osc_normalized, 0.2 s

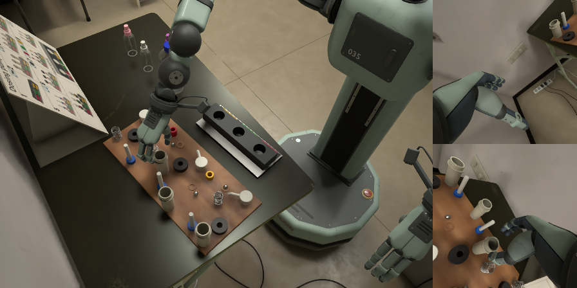R 621 -218 112, 0 0 -100, 99 17 0, 49, tips 13 8 105, 20 70 105, 5 71 105, -9 33 55. L 486 281 216, 0 0 -100, -100 0 0, 81, tips 13 10 103, 18 -89 104, 3 -89 105, -11 -90 102. Base. Camera 845 209 827, -39 -40 -83, -73 69 1

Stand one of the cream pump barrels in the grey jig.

[0.000, 0.001, -0.094, -0.014, 0.002, 0.000, -0.22, 0.000, 0.000, 0.000, 0.000, 0.000, 0.000, 0.000, 0.000, 0.000, 0.000, 0.000, 0.000, 0.000, 0.000, 0.000, 0.000, 0.000, 0.000, -1.00, 0.000, 0.000, 0.000, 0.000, 0.000, 0.000, 0.000, 0.000, 0.000, 0.000, 0.000, 0.000, 0.000, 0.000, 0.000]
